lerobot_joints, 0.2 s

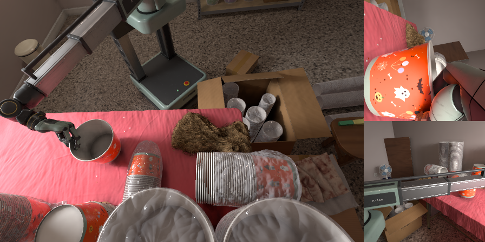R joints 70 89 222 222 -118 93 38, 516 -733 846, 67 -20 -72, 46 87 18, 0, tips 14 39 124, 23 48 125, 7 51 125, -10 44 56. Torso joints 488. Camera 1032 -534 1450, -43 23 -87, 66 74 -13
{"j1.pos": 69.9, "j2.pos": 89.0, "j3.pos": 222.4, "j4.pos": 222.4, "j5.pos": -117.8, "j6.pos": 93.0, "j7.pos": 37.7, "grip.pos": 0, "thumb_x.pos": 14.3, "thumb_y.pos": 38.5, "thumb_z.pos": 124.1, "index_x.pos": 23.3, "index_y.pos": 48.0, "index_z.pos": 125.0, "middle_x.pos": 6.7, "middle_y.pos": 50.7, "middle_z.pos": 125.2, "ring_x.pos": -10.0, "ring_y.pos": 43.5, "ring_z.pos": 55.6, "t1.pos": 488.3}

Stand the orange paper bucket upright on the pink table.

{"j1.pos": 70.3, "j2.pos": 88.0, "j3.pos": 224.3, "j4.pos": 224.3, "j5.pos": -117.0, "j6.pos": 93.1, "j7.pos": 33.9, "grip.pos": 0, "thumb_x.pos": 17.1, "thumb_y.pos": 55.0, "thumb_z.pos": 118.1, "index_x.pos": 21.2, "index_y.pos": 40.7, "index_z.pos": 122.1, "middle_x.pos": 5.6, "middle_y.pos": 45.0, "middle_z.pos": 122.6, "ring_x.pos": -10.0, "ring_y.pos": 43.6, "ring_z.pos": 55.6, "t1.pos": 488.3}
